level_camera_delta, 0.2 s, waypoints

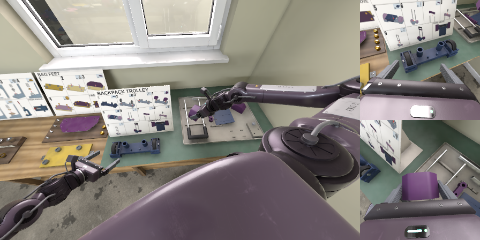R 99 552 454, -46 82 35, 60 0 80, 88. L -356 584 196, 27 60 75, 94 0 -34, 110. Base. Head -30 54. Camera 711, 0 81 58, 100 0 0

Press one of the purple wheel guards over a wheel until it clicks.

R444497476500481500490 L500500500 B500500500 E501500
